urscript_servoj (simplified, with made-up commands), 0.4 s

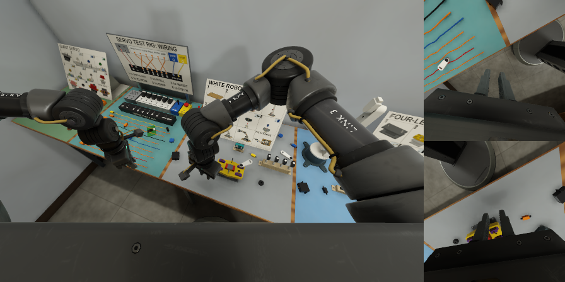R joints 93 -9 -110 113 -70 -4 -115, 344 25 919, 0 0 -100, 56 83 0, 23. L joints 101 51 -117 133 -72 -8 106, 379 323 947, 0 0 -100, -89 -46 0, 19. Torso joints 789. Base. Head 0 55. Camera 122 -1 1474, 57 0 -82, 0 -100 0
right: servoj([1.6294, -0.1580, -1.9118, 1.9696, -1.2233, -0.0785, -2.0152])
right: rq_move(202)
left: servoj([1.7582, 0.8976, -2.0425, 2.3227, -1.2491, -0.1335, 1.8572])
left: rq_move(210)
set_torso([0.789])
set_base([0.000, 0.000, 0.0000])
set_head([0.0013, 0.9591])

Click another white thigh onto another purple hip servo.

right: servoj([1.6293, -0.1625, -1.9115, 1.9586, -1.2233, -0.0733, -2.0213])
left: servoj([1.7558, 0.9046, -2.0436, 2.3185, -1.2473, -0.1348, 1.8462])
set_base([-0.018, 0.001, -0.0707])
